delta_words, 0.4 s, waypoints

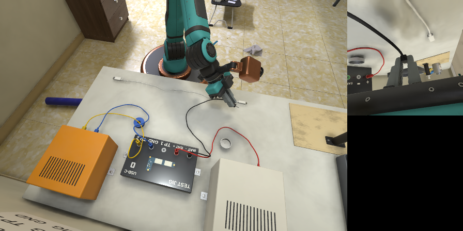R 224 545 369, 60 69 -40, 55 0 83, 11. Camera 607, -1 87 49, 100 1 0

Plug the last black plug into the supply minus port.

R right 10 up 16 near 69 tipaway 6 cw 26 tipleft 6 close 11
